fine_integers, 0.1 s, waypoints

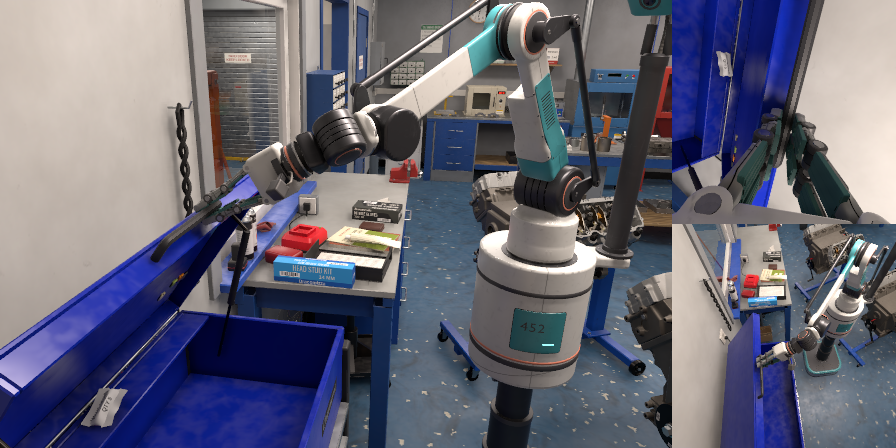R 537 -668 1500, 9 -86 -50, -1 -50 87, 13. Camera 1334 -321 1775, -93 -15 -34, -16 99 1
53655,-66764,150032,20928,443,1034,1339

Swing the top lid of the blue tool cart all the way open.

53282,-76784,155075,19689,923,1569,0
